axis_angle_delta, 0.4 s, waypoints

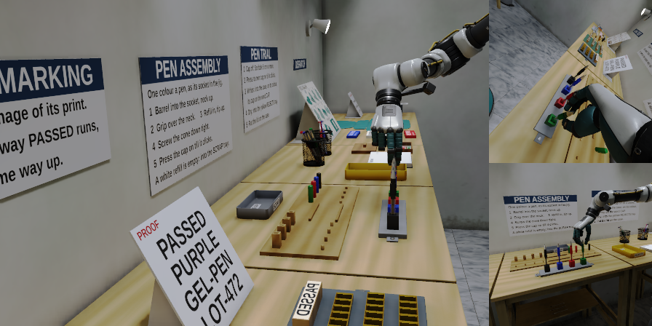R 385 -392 129, -1 -1 -100, 82 57 -1, 14, tips 15 32 124, 23 61 125, 7 62 125, -10 40 65, -21 39 58. Base. Camera 1478 355 394, -62 -76 -20, -77 64 -5

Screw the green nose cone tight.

position: 0.2 0.2 0.1; rotation: 0.04 -0.03 1.00 17.5; gripper: 1.4; thumb: 0.0 0.0 0.0; index: 0.0 0.0 0.0; ring: 0.0 0.0 0.0; little: 0.1 0.0 0.1
base: 0.0 0.0 0.0
